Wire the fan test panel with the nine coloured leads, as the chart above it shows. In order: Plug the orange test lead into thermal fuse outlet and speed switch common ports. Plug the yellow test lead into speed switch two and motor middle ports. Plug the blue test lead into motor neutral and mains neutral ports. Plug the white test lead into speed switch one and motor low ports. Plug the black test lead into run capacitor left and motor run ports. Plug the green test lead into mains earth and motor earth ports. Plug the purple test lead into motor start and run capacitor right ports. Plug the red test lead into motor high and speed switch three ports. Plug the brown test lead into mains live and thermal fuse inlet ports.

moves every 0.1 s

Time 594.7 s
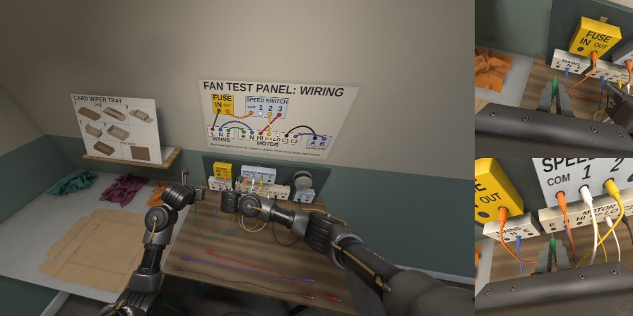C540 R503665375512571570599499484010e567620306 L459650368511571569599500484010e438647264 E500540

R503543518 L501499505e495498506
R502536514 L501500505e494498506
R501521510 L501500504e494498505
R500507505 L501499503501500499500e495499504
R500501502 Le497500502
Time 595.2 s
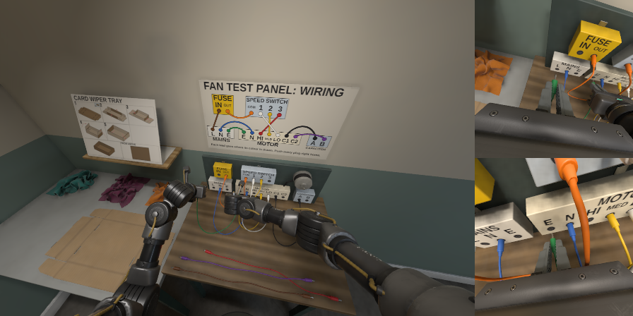C540 R505683383512571570599500484010e561619306 L459650371511571569599500484010e435645267 E500540

R500500500
L501500500
hold
hold
hold
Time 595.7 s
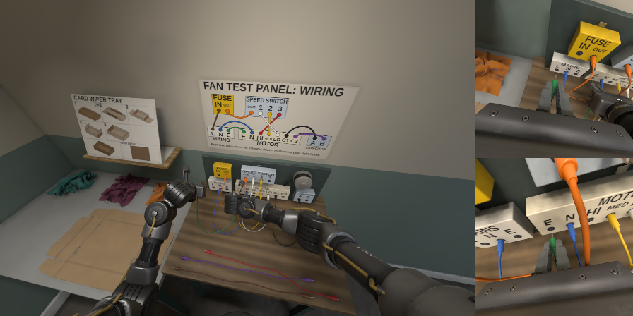C540 R505683383511571570599500484010e561619306 L459650371512571570599499484010e434645268 E500540

R500500502
R501500505
R501499506
R501500506
R501500507
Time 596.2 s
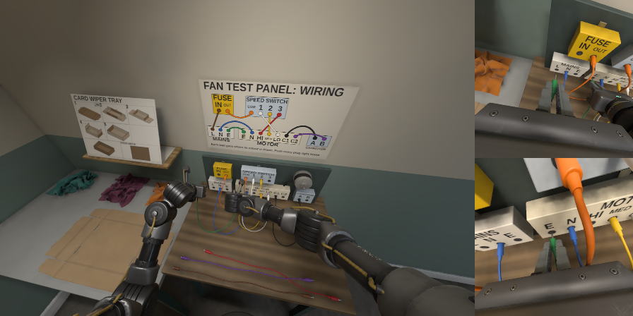C540 R505683386511571570599500484010e560618307 L459650371512571570599499484010e434645268 E500540

R501500506
R501500505
hold
hold
hold
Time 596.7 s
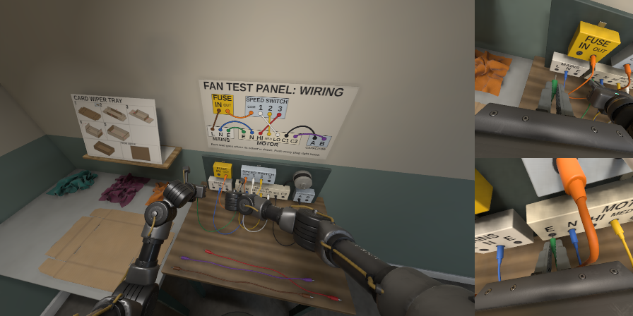C540 R505683387511571569599500484010e559618307 L459650371512571570599499484010e434645268 E500540

hold
R501500507
R502500511
R502500512
R502500514
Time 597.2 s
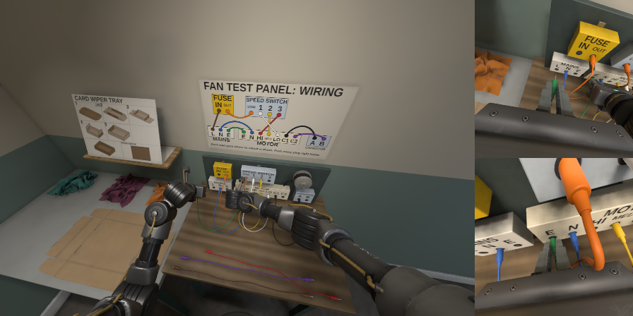C540 R506683390511572569599500484010e558617308 L459650372512570570599499484010e434645269 E500540

R502500513
hold
R501500506
R501500503
R500500500
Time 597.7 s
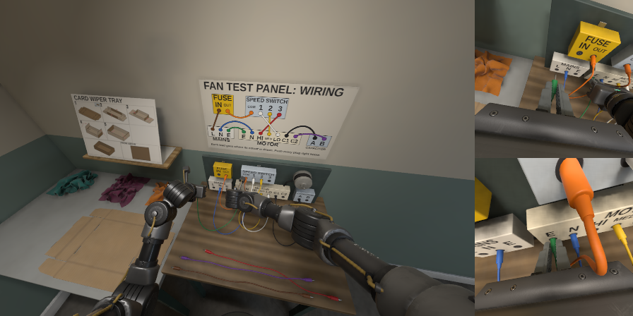C540 R506683389511571569599500484010e558617308 L459650371512571570599499484010e434645268 E500540

R500500498
R499500498
hold
hold
R499500498500500500511
hold
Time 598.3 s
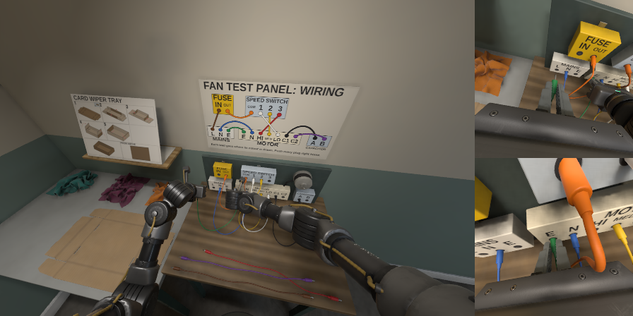C540 R506683389511571570599500484010e558617307 L459650371512571570599499484010e434645268 E500540

hold
hold
R500497497
R500492493
R498482486
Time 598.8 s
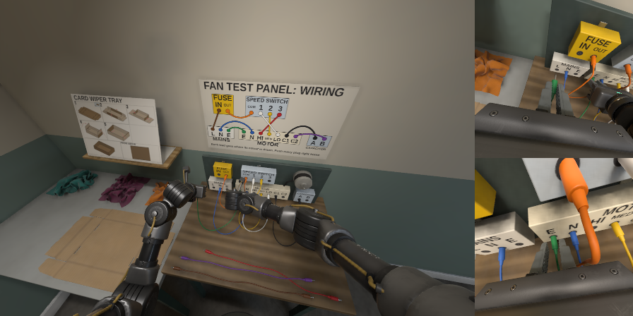C540 R505681387511571570599500484021e560617307 L460650371512571570599499484010e434645268 E500540

R497471478
R495462471
R495458469
R500458468 L507500499
R509460468500501499500 L519501499500500501500
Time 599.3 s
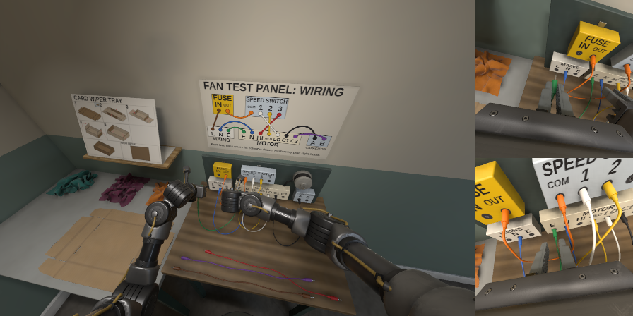C540 R504662373511571570599501484021e569621305 L461650371512571570599499484010e433645268 E500540

R524468470499502499500 L531507502
R538478474499504500500 L540517507e479487522
R548488479500505500500 L536531514e489487523
R553495483500504499500e543507482 L523542521
R554500486500504499500e545505480 L513546523
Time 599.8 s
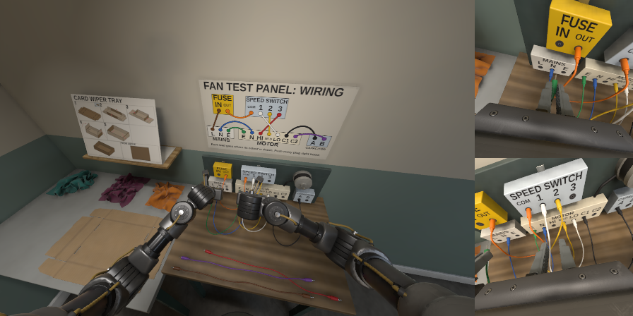C540 R523651360515571569598500479021e586628296 L476663377510571570599501484010e424639278 E500540

R554501486500505500500 L512545521
R554501485500505500500 L516540516
R553500485500504499500 L522532511
R554500486500504499500 L520523507
R554500486500504500500 L512510505
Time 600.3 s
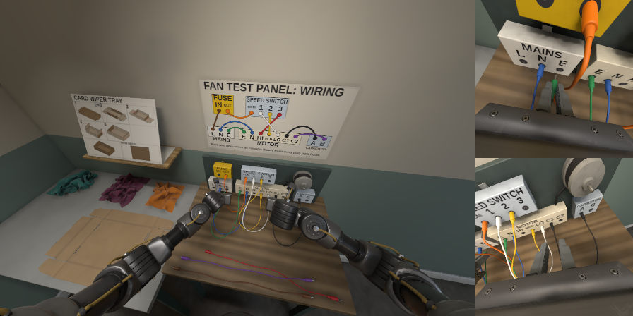C540 R552651352520571567596500471021e609630281 L485682385511571570599501484010e432636285 E500540

R547500487500504500500 L504502503
R536499490500503499500e527494479
R522499494500502499500e518494488
R509500498e508497495
Re502499500
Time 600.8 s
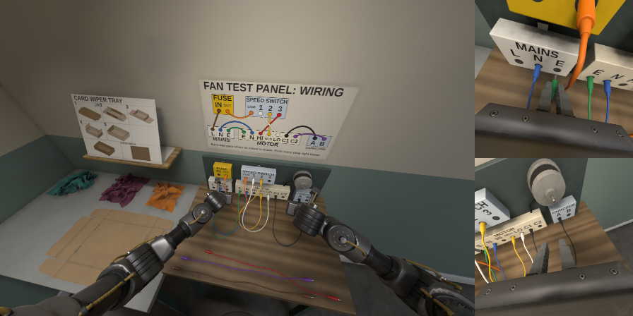C540 R569651348523571566595500467021e620628271 L486683386511571570599500484010e433636286 E500540

hold
hold
L501500503
L502500506
L502499508
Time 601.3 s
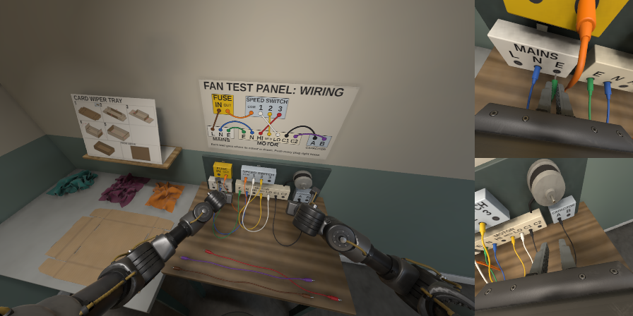C540 R569651348523571566594500467021e621628272 L486683387511571570599500484010e434635287 E500540

L502500507
L502500506
L502499506
hold
hold
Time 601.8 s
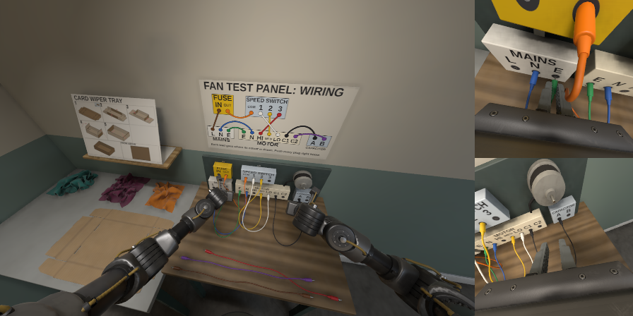C540 R569651348523571567594500467021e621628272 L487683390511571569599500484010e436634289 E500540

L500499503
hold
R501500500 L500499503
L501499506
L501499509
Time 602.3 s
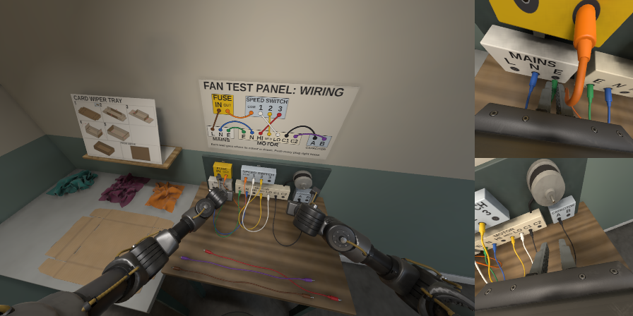C540 R569651348523571566594500467021e621628271 L487683391511571569599500484010e437633290 E500540

L502499512
L502499515
hold
hold
L501499507
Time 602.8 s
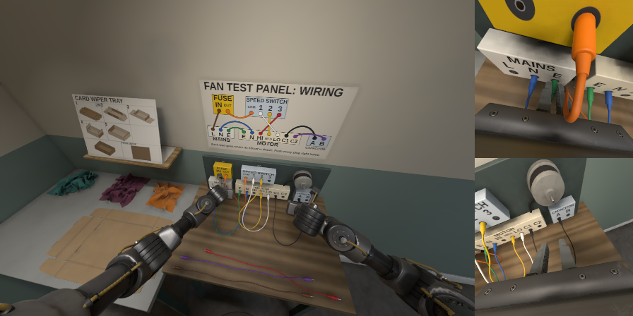C540 R569651349523571567594500467021e621628272 L487683393511572568599501484010e438632293 E500540

L500499503
L500499500
L500499499
L500499498
Le502502497
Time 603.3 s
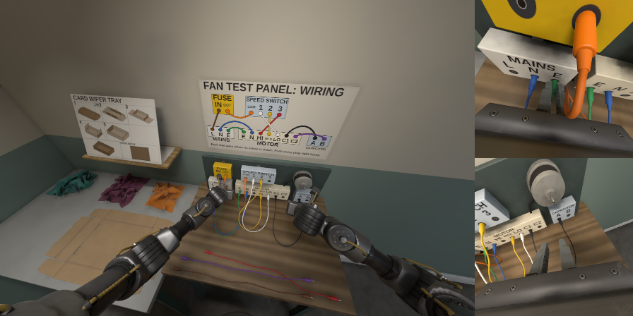C540 R569651348523571566594500467021e621628271 L487683392511571570599500484010e437633290 E500540

hold
hold
L500499499500500500511
hold
hold
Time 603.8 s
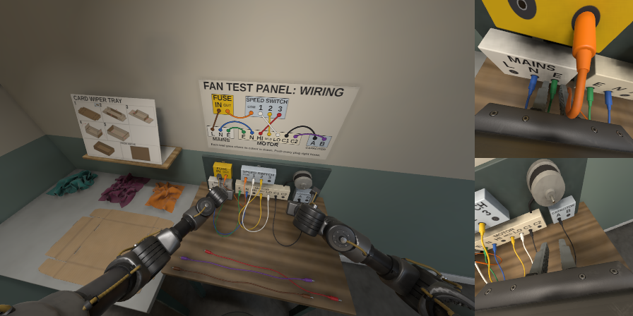C540 R569651348523571566594500467021e621628271 L487683392511571570599500484021e438633290 E500540

L500500499
L500499499
L499495495
L498489490
L497479483
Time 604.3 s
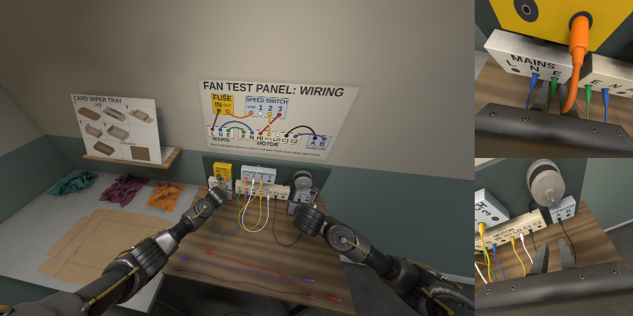C540 R569651348523571566594500467021e621628271 L487681390511571570599500484021e435634288 E500540

L495470477
L495464473
L495461472e486508486
L495459472e490507487
L495461473e493505489
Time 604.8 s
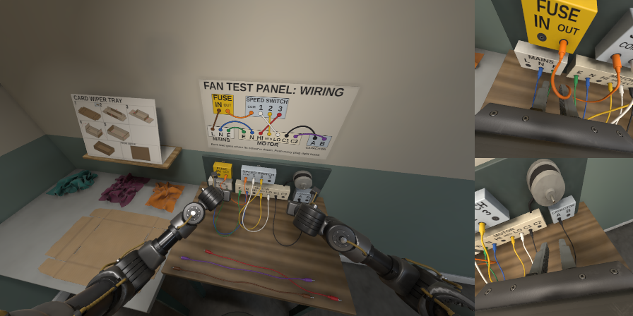C540 R569651348523571566594500467021e621628271 L485661375511571570599500484021e427638281 E500540

L496468478
L497477485
L498488492
hold
hold
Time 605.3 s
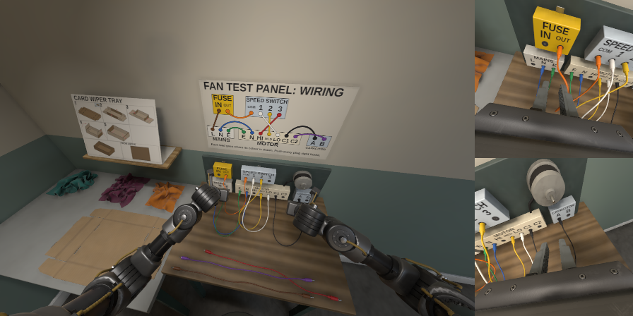C540 R569651348523571566594500467021e621628271 L483651368511571570599500484021e426640278 E500540

L501499500
hold
hold
B493500497
B480500492
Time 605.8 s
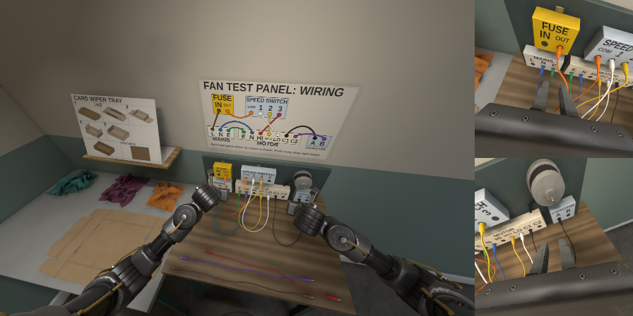C540 R569652348523571566594500467021e621628270 L483652368511571569599500484021e426639277 E500540

B467500485
B455501479
L501496494 B446501475
B440502475
B438502474
